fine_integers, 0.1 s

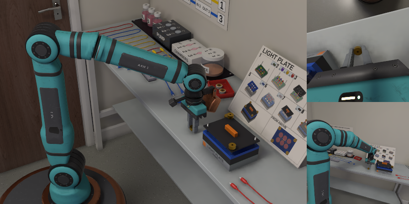R 541 -220 20, 0 -1 -100, -12 99 -1, 24. Base. Camera -118 -1504 1110, 30 77 -56, 93 -37 -2
54092,-21966,2011,1944,-31318,96,2354,0,0,0

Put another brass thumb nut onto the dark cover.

54266,-22265,5737,4841,-31053,80,40,-7,7,0
